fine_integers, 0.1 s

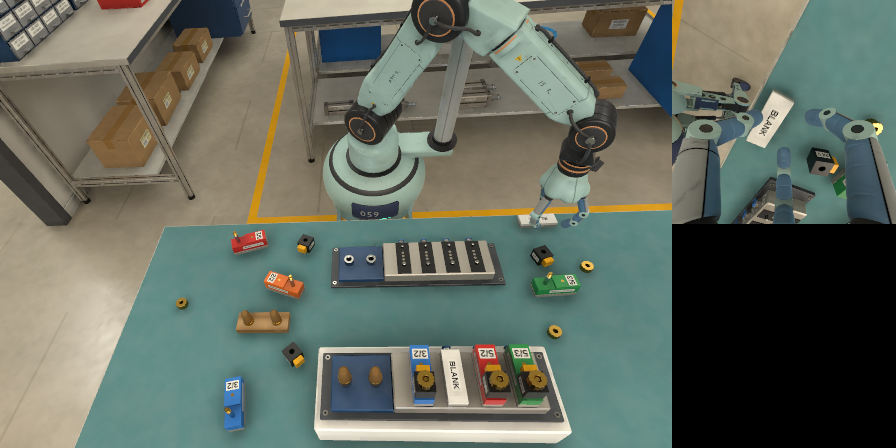R 243 396 41, 0 1 -100, 100 2 0, 55, tips 0 -36 146, 31 18 147, -31 18 147. Base. Camera 857 -22 758, -65 -8 -76, -3 100 -8
24254,39607,4104,-21986,-22420,-126,5506,0,-3577,14637,3069,1777,14668,-3064,1763,14668,0,0,0

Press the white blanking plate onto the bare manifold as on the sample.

23934,39142,4201,-21991,-22416,-120,5513,0,-3596,14639,3137,1780,14610,-3135,1781,14609,-4,-2,0
